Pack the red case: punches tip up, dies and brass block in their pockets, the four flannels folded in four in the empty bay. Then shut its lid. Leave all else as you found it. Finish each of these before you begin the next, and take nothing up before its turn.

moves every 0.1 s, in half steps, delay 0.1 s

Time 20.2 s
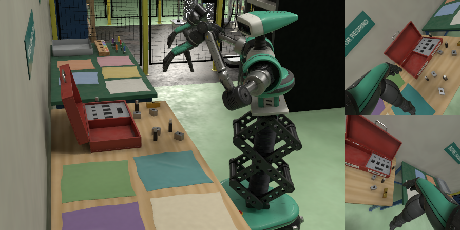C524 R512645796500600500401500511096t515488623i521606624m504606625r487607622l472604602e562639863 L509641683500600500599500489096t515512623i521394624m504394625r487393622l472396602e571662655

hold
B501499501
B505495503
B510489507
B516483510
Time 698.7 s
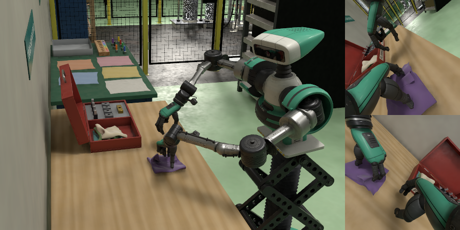C524 R498716681500600499408500461044t515518624i524576625m506576625r490540566l479539559e555655769 L500732641499600506527506404073t515498627i523412625m506408625r490460566l479461560e576682573

L501474496t500498498i500512500m500512500
L501474494t500493499i500512500m500512500
L504476491t500491500i500512500m500512500
L507480487t500489500i500505500m500512500
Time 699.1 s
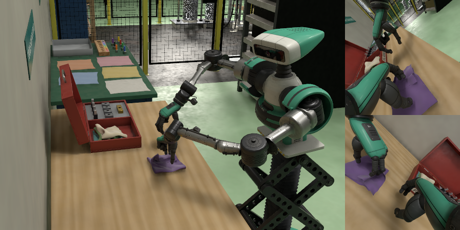C524 R498716681500600499408500461044t515518624i524576625m506576625r490540566l479539559e555655769 L500727640499600506527506404056t515494625i523425625m506421625r490460566l479461560e576680572

L510484482t500489500i500505500m500505500
L511488480t500489500m500504500
L511490480t500489500m500502500
L509492477t501489498i500507498m500508498r500500499l500500499
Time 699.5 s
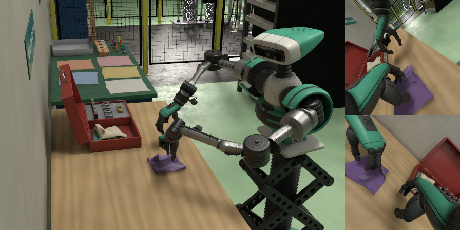C524 R498716681500600499408500461044t515518624i524576625m506576625r490540566l479539559e555655769 L502724636498600506527506404032t515479625i523433626m506432625r490460566l479461560e578679568

L509494477t500498500i501500500m500501500r499500500l500499500
L509496477t500499500r499500500
L511498478i500496501r500500501
L512500476
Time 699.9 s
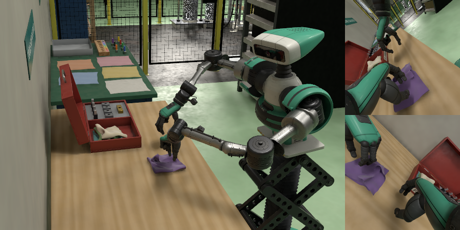C524 R498716681500600499408500461044t515518624i524576625m506576625r490540566l479539559e555655769 L504723632499600506527506404025t515474624i524434625m506434625r489460566l479460560e581678565

L512504476l500501500e514494483
L509506477
L508504481
L507506485
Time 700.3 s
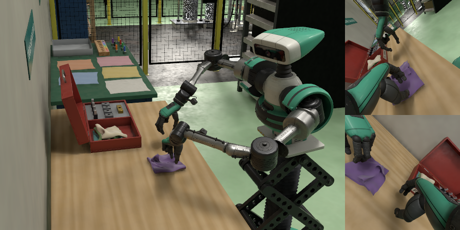C524 R498716681500600499408500461044t515518624i524576625m506576625r490540566l479539559e555655769 L506723627498600506527506404025t515473624i524433625m506433625r490460567l479461560e583678562

L505502487
L504502491
hold
hold
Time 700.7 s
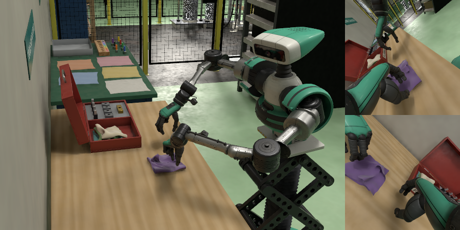C524 R498716681500600499408500461044t515518624i524576625m506576625r490540566l479539559e555655769 L507724625499600506527506404025t515473624i524433625m506433625r490460567l479461560e585678560

hold
L497500503500494500500t500495500i500505500m500505500
L494500507500486500500
L491500510500476500500t500495500i500505500m500505500
L489500512500468500500t500495500i500506500m500505500
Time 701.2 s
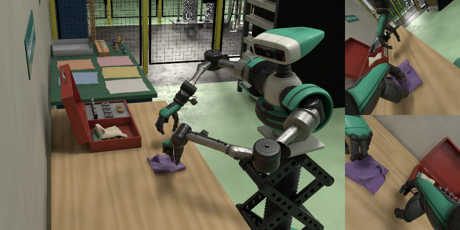C524 R498716681500600499408500461044t515518624i524576625m506576625r490540566l479539559e555655769 L506724626498600506533506406017t515469624i524437626m506438625r490460567l479461560e585678560

L487500511500464500500i500505500m500505500
L487500513500464500500t499496500i500505500m500505500
L486498515498466500500t500497499i500502499m500502499r500500499
L488500516498466500500t501487496i499507498m499506497r500500498l500499498
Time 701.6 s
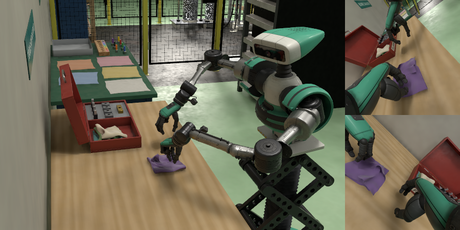C524 R498716681500600499408500461044t515518624i524576625m506576625r490540566l479539559e555655769 L504724628497600505552506415008t515465625i524442626m506443625r490460567l479461560e586678559

L489500514500466502500t500499500i500501500m500501500r500500499l501500500
L489502512500464502500t501492498i499504499m500504499r500500499l500500499e496490499
L489506512500464500500t501487495i499507497m500506497r500500497l500500498
L487510511500464500500t499503501i500498500m500498501r500500501l500500501
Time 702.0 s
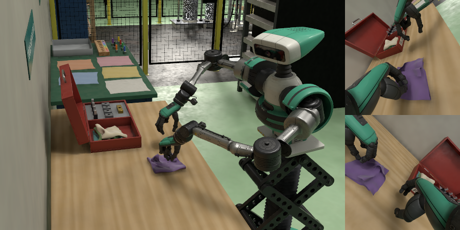C524 R498717681500600499408500461044t515518624i524576625m506576625r490540566l479539559e555655769 L501725631496600503573506432000t516458623i523447625m506447624r490460565l479461559e585676559

L490516510500466500500t499506502i501497501
L490520508500466500500r500500502
L492524506500476500500
L495526505500486500500
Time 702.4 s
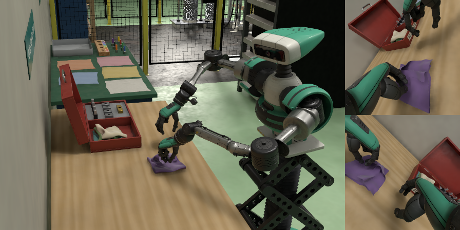C524 R498716681500600499408500461044t515518624i524576625m506576625r490540566l479539559e555655769 L498728633495600503587506452003t515462624i524444625m506444625r490460566l479461560e584677561

L498526500
L500520500
L500510500
hold
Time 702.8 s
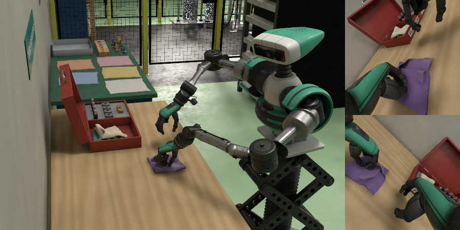C524 R498716681500600499408500461044t515518624i524576625m506576625r490540566l479539559e555655769 L498733633495600502589505455003t515462624i524444625m506444625r490460566l479461560e584680562

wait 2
L502500500
L500504500
L500506500
L500506500
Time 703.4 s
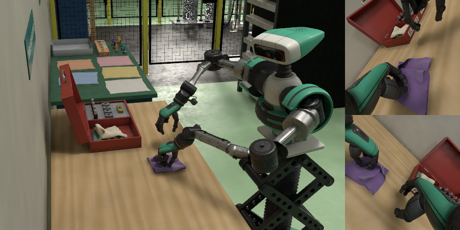C524 R498716681500600499408500461044t515518624i524576625m506576625r490540566l479539559e555655769 L498733633495600502589506455003t515462624i524444625m506444625r490460566l479461560e584680563

L500504500
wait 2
Lt501507500i500494500m500494500
L498504502t501514500i500489500m500489500
L495504503t501522499i500484500m500484500
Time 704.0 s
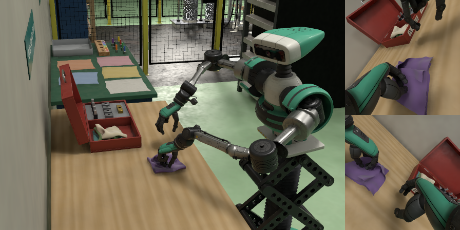C524 R498716681500600499408500461044t515518624i524576625m506576625r490540566l479539559e555655769 L498734633495600502589506455004t515462624i524443625m506443625r490460566l479461560e584681563

L495504503t501529499i500482500m500481500
L496506501t501533498i500482500m500477499
L496506501500498500500t501535497i500482500m500481500
L496506501t501535495i500482500m500483500
